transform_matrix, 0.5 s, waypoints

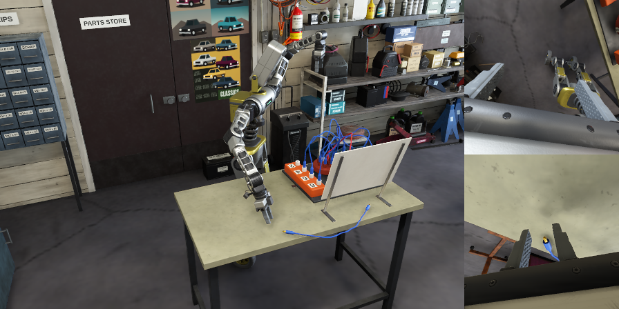R 370 -707 58, 35 -5 -94, -8 99 -8, 34. L 322 360 523, 0 0 -100, 0 -100 0, 110. Base. Camera 858 -2093 1151, -39 80 -45, 91 42 -4
right matrix: -0.934 -0.079 0.350 0.370 -0.102 0.994 -0.048 -0.707 -0.344 -0.080 -0.936 0.058; gripper: 0.034
left matrix: 1.000 0.001 0.004 0.322 0.001 -1.000 0.000 0.360 0.004 0.000 -1.000 0.523; gripper: 0.110
base: 0.000 0.000 0.000

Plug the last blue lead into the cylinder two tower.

right matrix: -0.935 -0.080 0.347 0.372 -0.102 0.994 -0.047 -0.707 -0.341 -0.079 -0.937 0.057
left matrix: 1.000 0.001 0.001 0.325 0.001 -1.000 0.000 0.359 0.001 0.000 -1.000 0.522
base: 0.087 0.000 0.000
